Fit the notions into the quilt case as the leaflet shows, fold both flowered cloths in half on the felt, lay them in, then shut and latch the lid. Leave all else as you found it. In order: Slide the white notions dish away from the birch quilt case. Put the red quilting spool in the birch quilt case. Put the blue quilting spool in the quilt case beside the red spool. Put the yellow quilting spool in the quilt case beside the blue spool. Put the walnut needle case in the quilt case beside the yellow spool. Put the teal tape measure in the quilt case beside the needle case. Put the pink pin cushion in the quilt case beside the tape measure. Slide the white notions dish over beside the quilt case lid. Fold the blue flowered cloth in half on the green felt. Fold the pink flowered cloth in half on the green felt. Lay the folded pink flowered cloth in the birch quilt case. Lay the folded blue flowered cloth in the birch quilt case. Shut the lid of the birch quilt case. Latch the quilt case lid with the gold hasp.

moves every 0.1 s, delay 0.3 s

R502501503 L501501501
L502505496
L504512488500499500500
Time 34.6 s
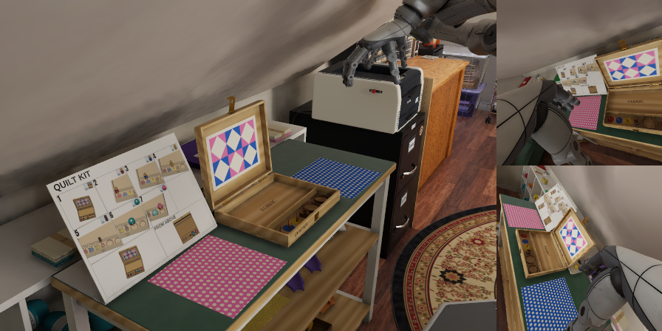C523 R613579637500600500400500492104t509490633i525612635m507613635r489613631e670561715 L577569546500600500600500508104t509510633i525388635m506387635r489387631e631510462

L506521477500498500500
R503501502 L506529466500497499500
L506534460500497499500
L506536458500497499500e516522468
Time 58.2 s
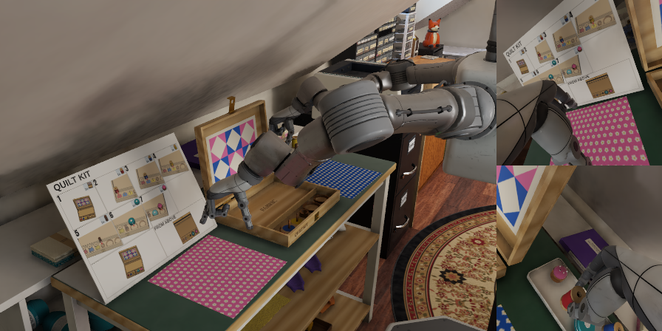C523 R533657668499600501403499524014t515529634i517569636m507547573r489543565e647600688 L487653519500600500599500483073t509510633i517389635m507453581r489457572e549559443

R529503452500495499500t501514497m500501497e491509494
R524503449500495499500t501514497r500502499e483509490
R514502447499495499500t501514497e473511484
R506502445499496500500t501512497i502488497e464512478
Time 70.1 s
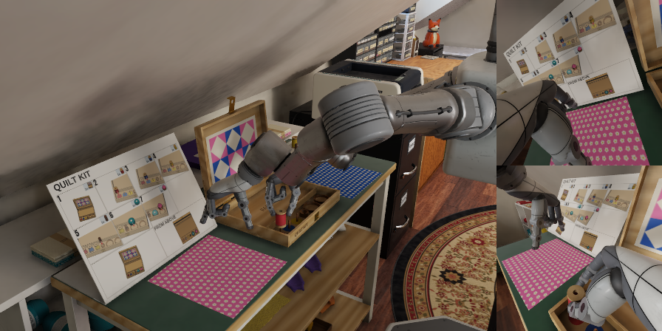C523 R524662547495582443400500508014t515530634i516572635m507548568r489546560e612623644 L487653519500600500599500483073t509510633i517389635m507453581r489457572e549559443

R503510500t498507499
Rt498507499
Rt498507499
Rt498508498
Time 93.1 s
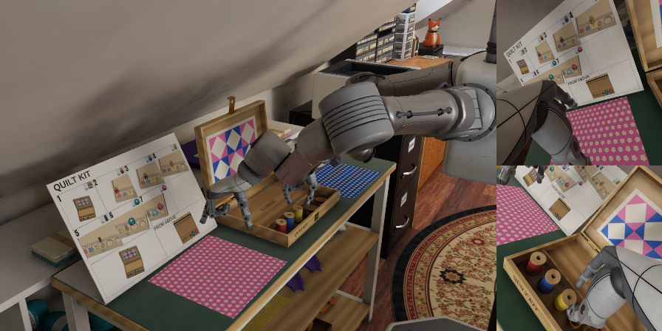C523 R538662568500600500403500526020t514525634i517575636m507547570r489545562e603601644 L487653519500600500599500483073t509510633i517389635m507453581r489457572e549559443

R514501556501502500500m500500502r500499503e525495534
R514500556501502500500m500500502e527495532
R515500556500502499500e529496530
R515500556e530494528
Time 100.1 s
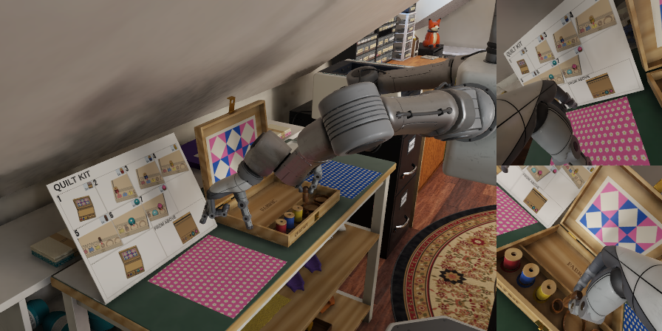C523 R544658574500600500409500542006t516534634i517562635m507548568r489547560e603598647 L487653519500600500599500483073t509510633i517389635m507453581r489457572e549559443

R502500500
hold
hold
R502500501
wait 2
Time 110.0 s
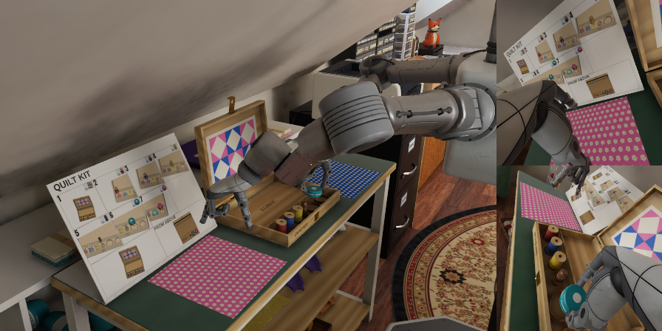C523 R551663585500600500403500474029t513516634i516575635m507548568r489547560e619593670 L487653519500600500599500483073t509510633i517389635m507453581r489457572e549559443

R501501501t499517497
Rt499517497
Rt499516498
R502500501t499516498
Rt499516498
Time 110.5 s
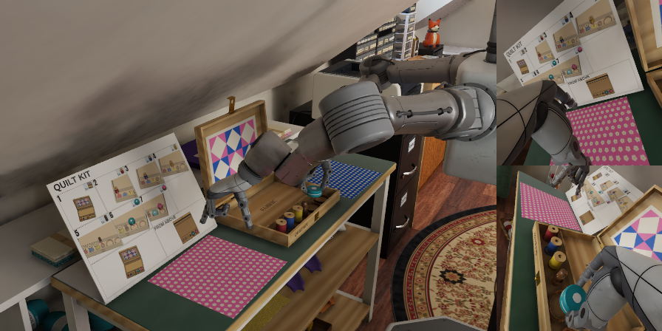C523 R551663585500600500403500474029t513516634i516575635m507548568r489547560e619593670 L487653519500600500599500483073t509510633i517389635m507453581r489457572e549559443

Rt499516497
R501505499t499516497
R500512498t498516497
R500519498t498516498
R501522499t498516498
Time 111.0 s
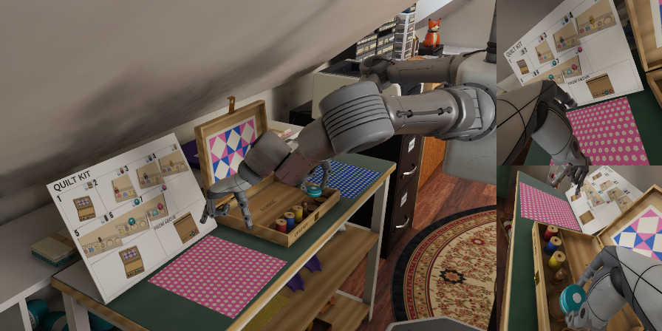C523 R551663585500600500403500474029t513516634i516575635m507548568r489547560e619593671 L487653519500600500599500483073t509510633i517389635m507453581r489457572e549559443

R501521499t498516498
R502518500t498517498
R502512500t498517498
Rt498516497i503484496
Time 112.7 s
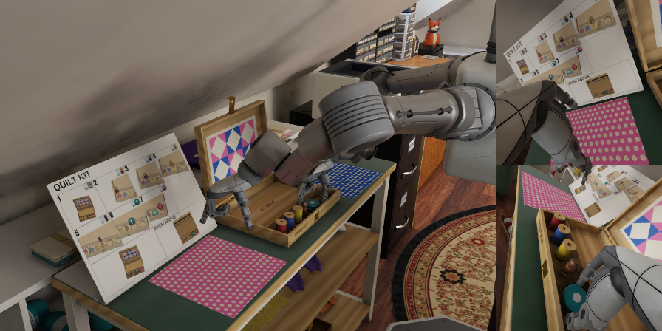C523 R550675584500600500403500474033t513514634i517577636m507548568r489547560e620603668 L487653519500600500599500483073t509510633i517389635m507453581r489457572e549559443

R503468525500501500500t501503500m500500506r500499506e504472511
R504483541500502500500m500500505e515478519
R505495552500502500500t501503501m500500503
R505500556500502500500m500500502r500500501
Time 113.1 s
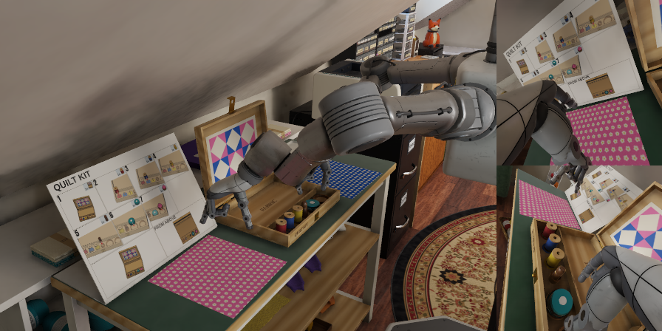C523 R550662588500600500403500474042t512510633i516588636m507547575r489543568e620594671 L487653519500600500599500483073t509510633i517389635m507453581r489457572e549559443

R505500555500503500500
R505500555500503500500
R503500555500503500500e518484512
R499500555500503500500e513485508
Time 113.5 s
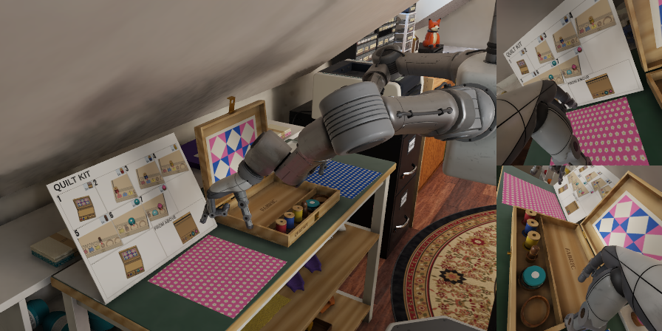C523 R552659609500600500403500477038t512513634i516588636m507547580r489544571e633587682 L487653520500600500598500483073t509510633i517389635m507453581r489457572e550559443

R491500553501503500500e505486503
R481500549500504500500
R471501543500504500500
R463501537501504500500
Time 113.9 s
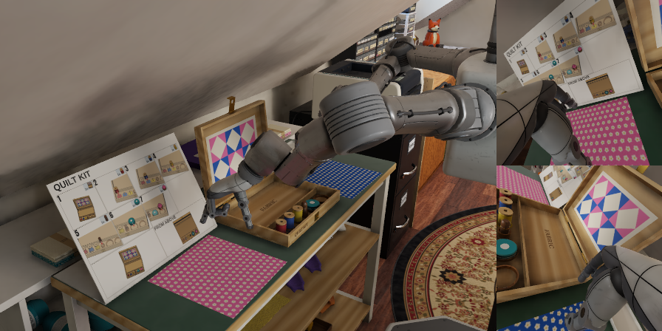C523 R552659632500600499402500482038t512514634i516588636m507547580r489544571e646581691 L487653519500600500599500483073t509510633i517389635m507453581r489457572e550559443

R458502532501504500500
R456504529500504500500e456497475
R456506526e452500470
R456509523501502501500e449507465
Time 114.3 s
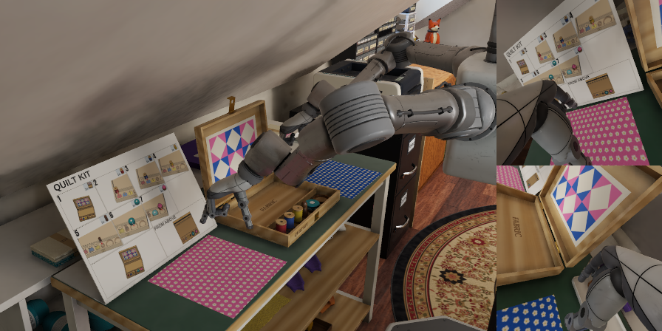C523 R539659650501600500401500487038t512514634i516588636m507547580r489544571e645577690 L487653519500600500599500483073t509510633i517389635m507453581r489457572e549559443

R462510519
R472508513
R484504507
R495502502
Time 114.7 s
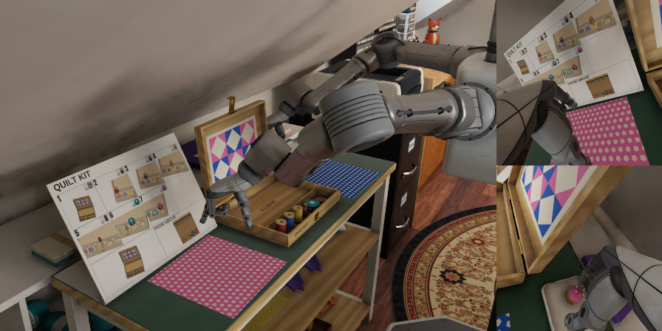C523 R520662662501600499400501491038t512514634i516588636m507547580r489544571e631575682 L487653519500600500599500483073t509510633i517389635m507453581r489457572e550559443

hold
hold
hold
hold
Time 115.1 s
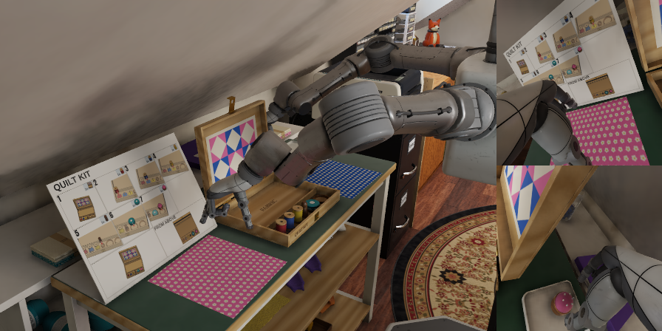C523 R513664665500600499400500491038t512514634i516588636m507547580r489544571e623578676 L487653519500600500599500483073t509510633i517389635m507453581r489457572e550559443

hold
R504501498
hold
R503500499
hold
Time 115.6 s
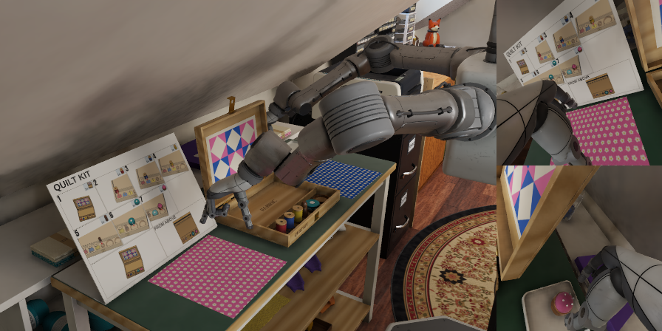C523 R513664665500600500400500491038t512514634i516588636m507547580r489544571e623578676 L487653519500600500599500483073t509510633i517389635m507453581r489457572e550559443

hold
R503508499t500498500i500498500
R502516499t500501500i500495500
R502521499
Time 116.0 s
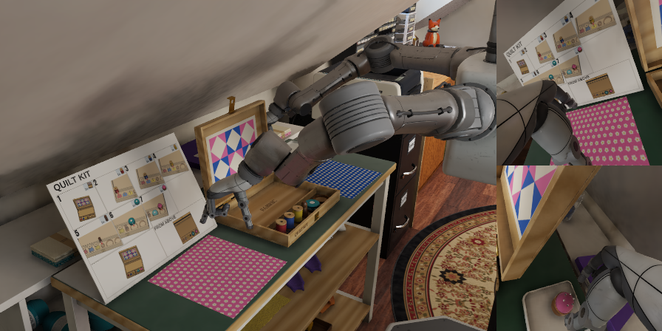C523 R513664665500600500400500491038t512514634i516588636m507547580r489544571e623578676 L487653519500600500599500483073t509510633i517389635m507453581r489457572e550559443

R502521499i500495500
R504520499t501502500i500495500
R504516499i500495500e486517483
R504510499t501503500i500495500
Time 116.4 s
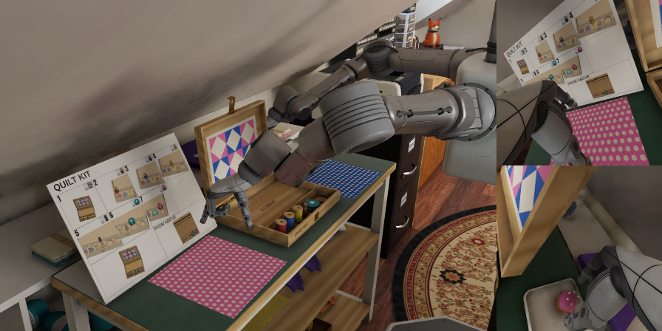C523 R512669665501600500400500491036t513514634i516584636m507547580r489544571e622582675 L487653519500600500599500483073t509510633i517389635m507453581r489457572e550559443

Rt501504500i500495500
Rt501504500i500495500
Rt501505500i500494500
Rt501505500i500494500
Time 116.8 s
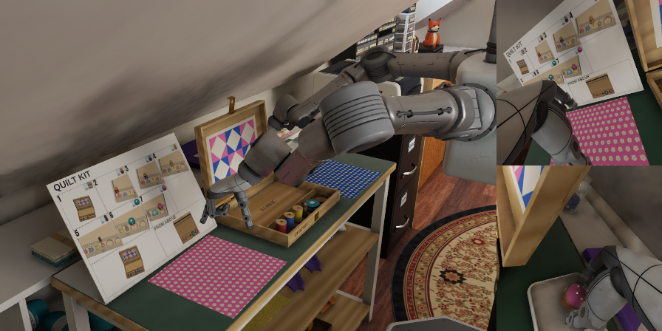C523 R512676665500600499400500491031t513516634i517578636m507547580r489544571e621586673 L487653519500600500599500483073t509510633i517389635m507453581r489457572e550559443

R504498499t500504499i500496499
R504489499t501509498i501491497m500500497r500500498
R505477499t501515497i502486495r500500497
R510465497t501515497m500500496r500500497
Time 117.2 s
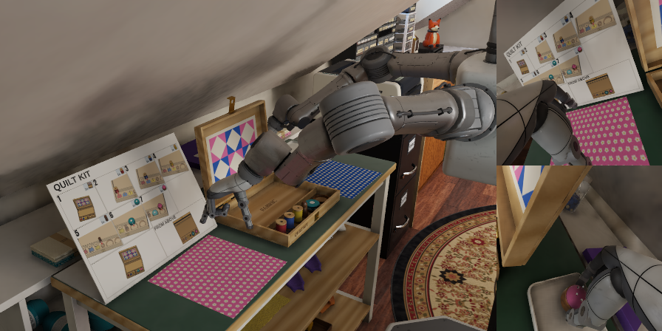C523 R512676664500600500400500491025t513519634i517574636m507547580r489544571e621586673 L487653519500600500599500483073t509510633i517389635m507453581r489457572e550559443

R518461492t501516498i501486497m500500497r500500497e502475504
R532474487t501515498m500500497r500500497
R544491481t501515498m500500497r500500497
R550501476t501514497i502485496m500500497r500501497
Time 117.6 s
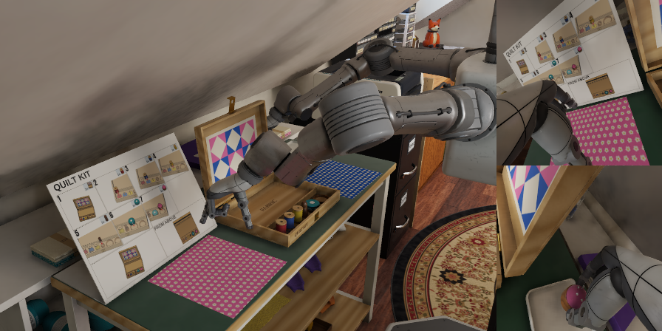C523 R514665664500600500400500491024t514520634i517573635m507547576r489544568e623580676 L487653519500600500598500483073t509510633i517389635m507453581r489457572e550559443

R551503473499499499500t500515497m500500497r500501497
R549503470499498499500t500515497m500500497r500501497
R547503468499497499500t500515497m500500497e511508506
R544504464t500515497m500501497r500501498e504508502
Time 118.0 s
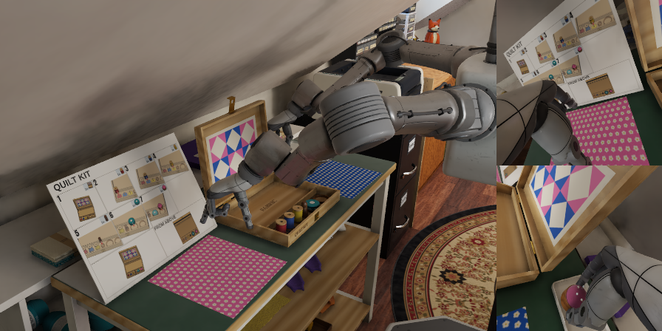C523 R531660655499600501400499491024t514521634i516573635m507547572r489544564e636575685 L487653519500600500599500483073t509510633i517389635m507453581r489457572e550559443

R540504460499498499500t500515497
R532504455500497499500t500515497r500501499
R525505451500497499500t500515497
R517504448t500515497
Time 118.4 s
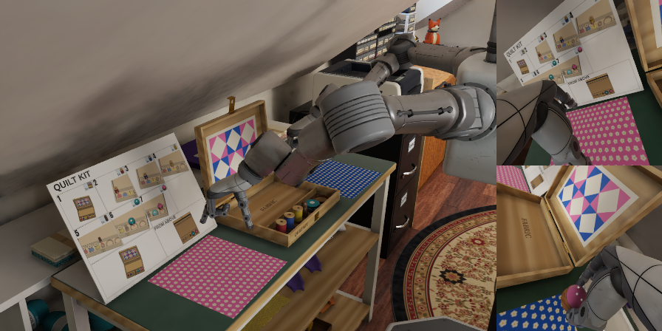C523 R549660641499600500401499488024t514520634i516573635m507548568r489545561e647579691 L487653519500600500599500483073t509510633i517389635m507453581r489457572e550559443

R513504447499498500500t500515497e465514480
R511503447t500515497e463514477
R511503450500498499500t500515497
R510502460500498499500t500515497
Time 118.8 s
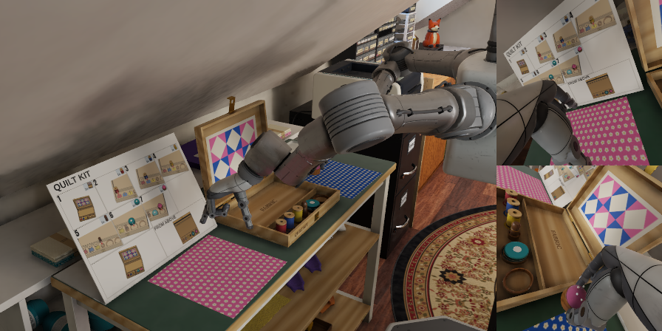C523 R557661620500600500401500485024t514520634i516573635m507548568r489546560e644586689 L487653519500600500599500483073t509510633i517389635m507453581r489457572e549559443

R507503472t500515497
R504502486t500515497
R503501495t500515497
Rt499515497
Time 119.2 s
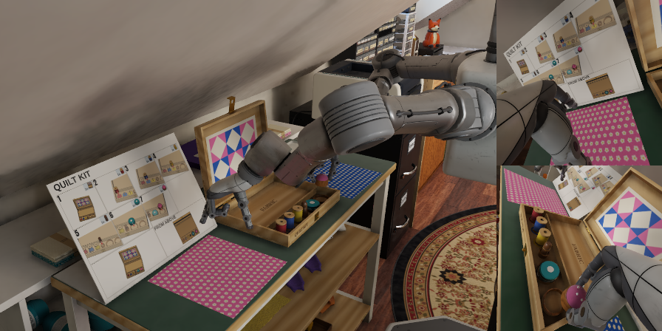C523 R560662601500600500402500483024t514520634i516573635m507548568r489546560e633591682 L487653519500600500599500483073t509510633i517389635m507453581r489457572e549559443

Rt499515497
Rt499515497
Rt499515497
R502501501t499515497
Rt499515497
R502501501t499515497
Rt499515497
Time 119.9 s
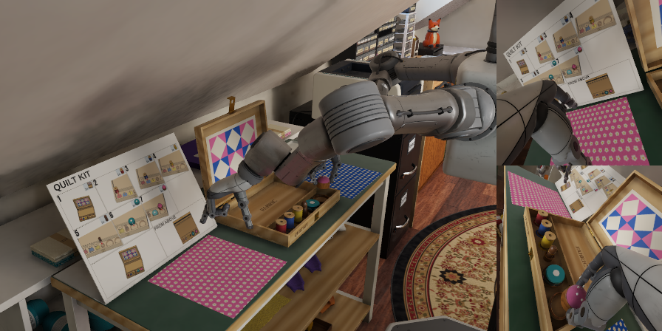C523 R561662599500600500402500483024t514520634i516573635m507548568r489546560e631592681 L487653519500600500599500483073t509510633i517389635m507453581r489457572e549559443

Rt499515497
Rt499515497
R501505500t499515497
R500513499t499515497
R500519498t499515497
R501521499t498515497
R502520499t498515497e493514491
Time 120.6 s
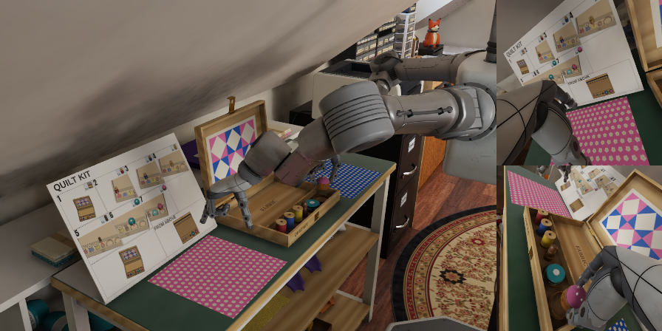C523 R560664599500600500402500482024t514520634i516573635m507548568r489546560e631593681 L487653519500600500599500483073t509510633i517389635m507453581r489457572e549559443

R502518500500500501500t498515497e492510491
R502512500t498515497e493508492
R502506501t498515497
Rt498515497
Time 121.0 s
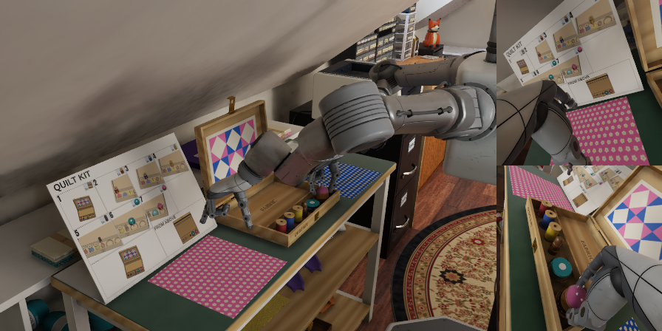C523 R560672598500600500402500482024t514520634i516573635m507548568r489546560e631599679 L487653519500600500599500483073t509510633i517389635m507453581r489457572e549559443

Rt498515497
Rt498515497
R501501500t499508499i501493498
R501502500t500501500i500499500
R502503500t500499500i500501500
hold
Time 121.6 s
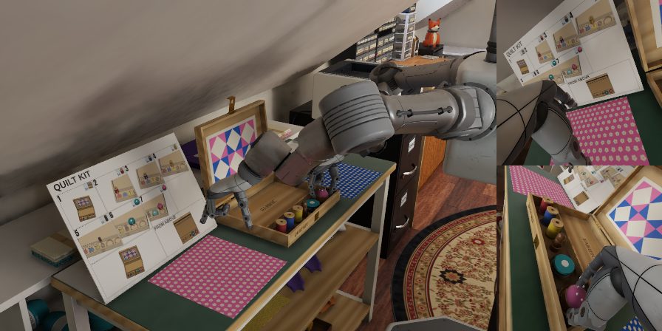C523 R560674598500600500402500483024t514520634i516573635m507548568r489546560e632602679 L487653519500600500599500483073t509510633i517389635m507453581r489457572e549559443

R502501500t500499500i500501500
Rt500499500
R502494500t499497500i500503500
R502482500i500502500
R502473508500501500500t500499500i500503500m500499502r500499502
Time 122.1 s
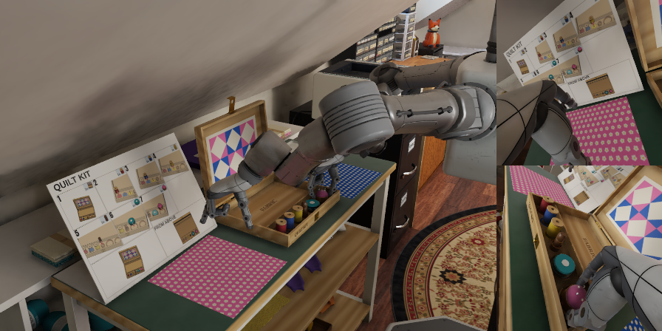C523 R560675598500600500402500483027t513519634i516575636m507548568r489546560e632602679 L487653519500600500599500483073t509510633i517389635m507453581r489457572e549559443

R502471521500504500500t500502500i500504500m500499506r500499506
R502478536500507500500t500503500m500498508r500499506e509474512
R503491548500509500500t500503500m500499508r500499506
R503500556500510500500t500502500m500500506r500499505
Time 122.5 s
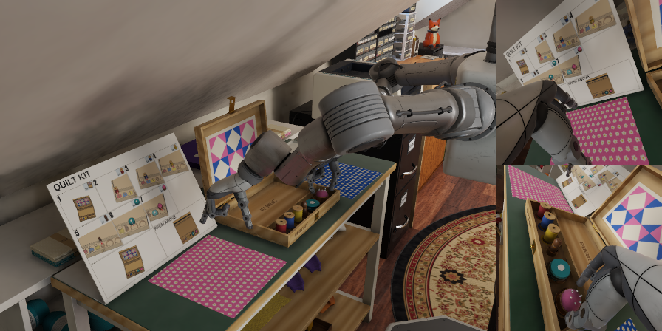C523 R560668599500600500401500483031t513516634i516578636m507548568r489546561e632597680 L487653519500600500599500483073t509510633i517389635m507453581r489457572e549559443

R503504558500510500500t500502500r500499504
R502503558500511500500e520491511
R502503558500511500500
R502503557501511500500m500500501
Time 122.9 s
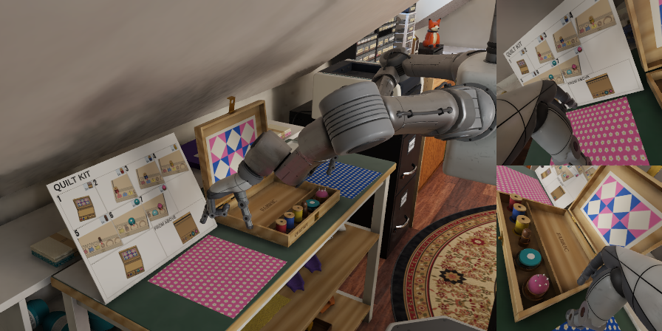C523 R561663618500600500400500495029t513519634i516581636m507546578r489544569e643590688 L487653519500600500598500483073t509510633i517389635m507453581r489457572e549559443

R503503557501511500500
R503503557500511500500
R503504558500511500500e508493503
R503503557501510500500
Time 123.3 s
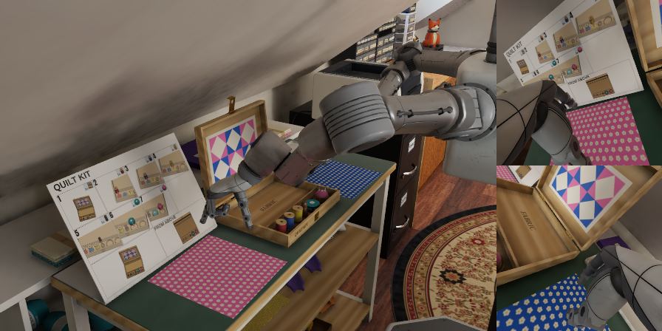C523 R562664642500600500401500511028t514520634i516581636m507547580r489544571e657587694 L487653519500600500599500483073t509510633i517389635m507453581r489457572e550559443

R502502557501510500500
R503503557500511500500
R503503558500511501500
R503503557501511501500e494499499
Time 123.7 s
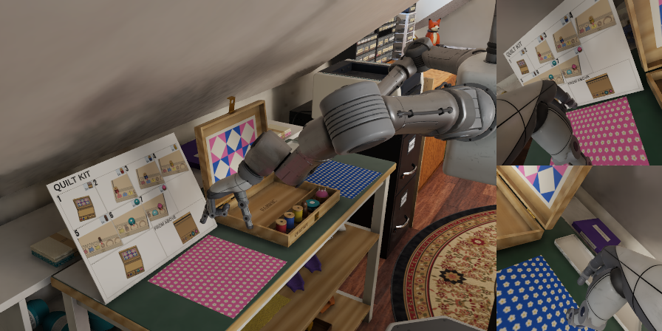C523 R563665666500600500403500526028t514520634i516581636m507547580r489544571e666583697 L487653519500600500599500483073t509510633i517389635m507453581r489457572e550559443

R502503557501511500500
R502502557501511500500
R503502557500511501500
R503503557500511501500
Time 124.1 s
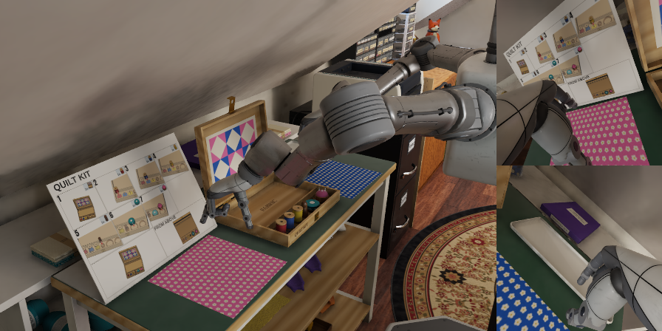C523 R564666690500600499409500541028t514520634i516581636m507547580r489544571e672582698 L487653519500600500599500483073t509510633i517389635m507453581r489457572e550559443

R503503556501511500500e479503495
R502503549501509500500
R502502537501507500500
R502503522501505500500
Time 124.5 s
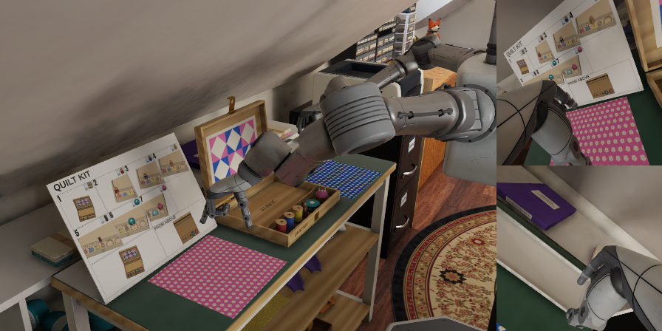C523 R564666715500600499416500555028t514520634i516581636m507547580r489544571e672582698 L487653519500600500599500483073t509510633i517389635m507453581r489457572e550560443

R501500509
hold
R502501500
hold
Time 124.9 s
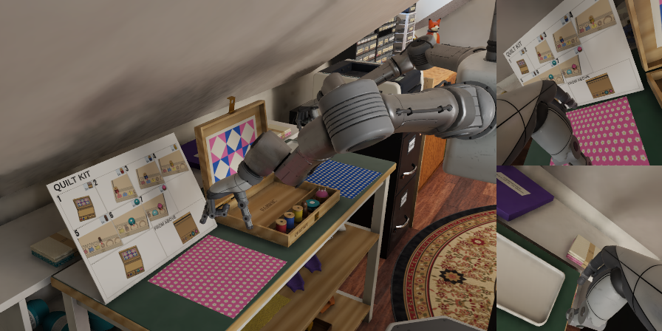C523 R565667731500600499423501564028t514520634i516581636m507547580r489544571e669582698 L487653519500600500599500483073t509510633i517389635m507453581r489457572e549559443

R501506499t499496500i500503500 Lt501495501i500504501
R500512499t499493500i500507500 Lt501491501i499507501
R499520499t498490500i500510500 Lt502489500i500509500
R499527498t498490500i500510500 Lt502490500i500505499
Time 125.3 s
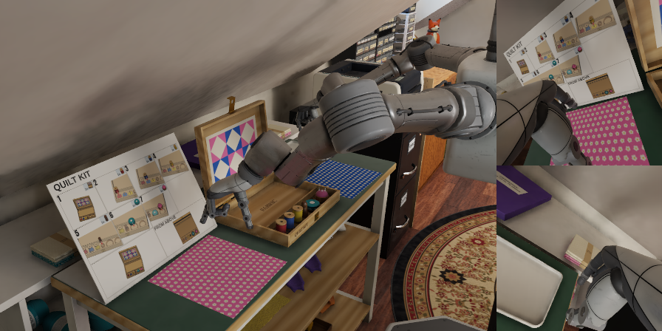C523 R565667732500600500423500564028t514520634i516581636m507547580r489544571e669582698 L487653519500600500599500483073t509510633i517389635m507453581r489457572e549559443

R497526495 Lt501492500i500504498
R494515490 Lt501496500i500500499
R490505483e476509493 Lt501497500i500503500
R486501476e475506492 Lt500497500i500504500m500500499
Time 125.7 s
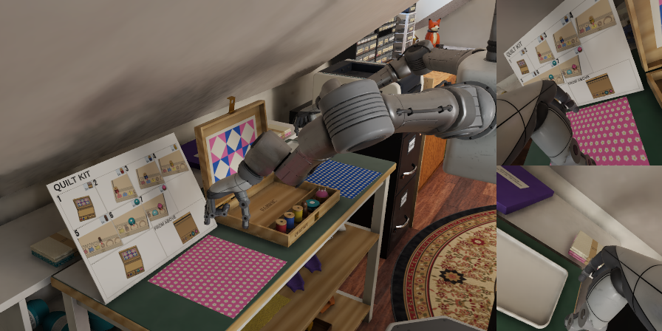C523 R564674731500600500423500564043t512511634i516592636m507547580r489544571e667587697 L487653519500600500599500483055t511498634i517401636m507453581r489457572e549559443

R482501470e472506490 Lt500490500i500511500m500500497r500499498
R480501466500499500500 Lt500501500i500501500m500500499r500499500
R478501464 Lt500503500m500500501
R477501463t500502500i500497500
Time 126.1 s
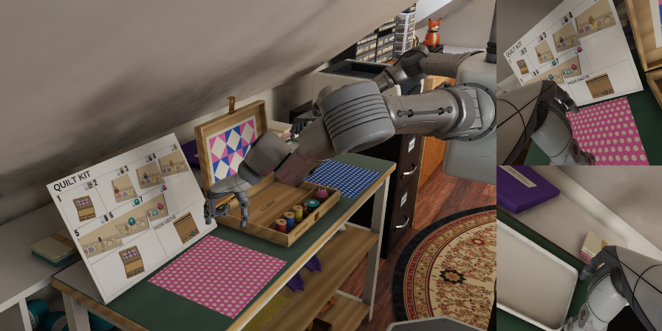C523 R559678725500600500423500564048t511507634i516594636m507547580r489544571e663591696 L487653519500600500598500483048t511493634i517404636m507453580r489457572e550559443

R477501462t500507500i501493500m500500497r500500498
R477500463t500511500i501488500r500500497e462508482
R477500463t500508500i501493500m500500496r500500497e463507481
R477500464t499502500i500499500m500500497r500500497e462508479
